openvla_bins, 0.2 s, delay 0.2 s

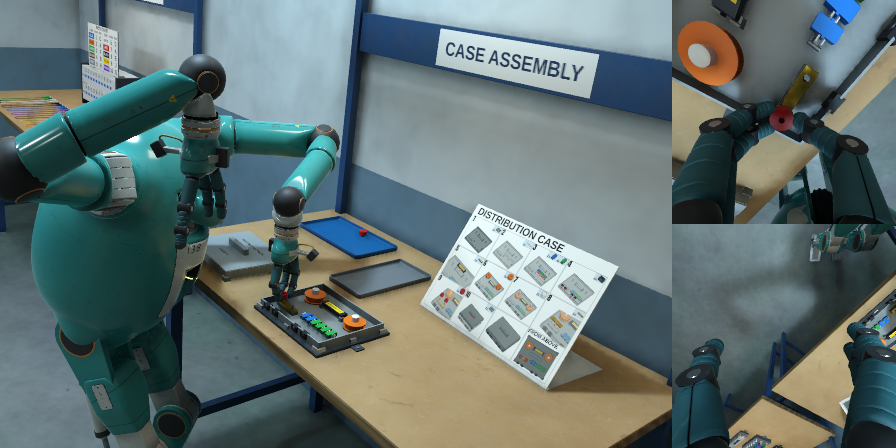R -223 -1 1100, -9 93 34, 19 -32 93, 126, tips 0 -75 146, 12 74 147, -12 74 147. L -131 167 1640, -9 93 35, -39 29 -87, 17, tips 0 17 146, 12 -17 147, -12 -16 146. Base. Camera 780, 9 -93 -34

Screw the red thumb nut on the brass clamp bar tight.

128 128 128 128 128 128 255 128 128 128 128 128 128 128 128 128 128 128 128 121 203 155 4 128 128 128 128 128 128 128 128 128 128 128 128
